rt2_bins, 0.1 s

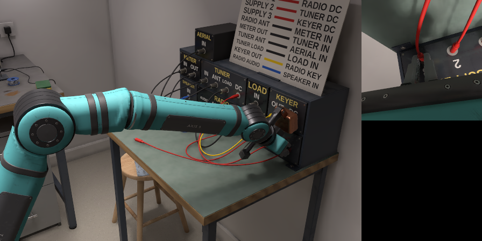R 982 -312 48, 72 -9 -69, 18 98 7, 11. Camera 15 -841 688, 62 64 -45, 72 -70 -1

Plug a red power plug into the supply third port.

0 128 128 128 128 128 128 207
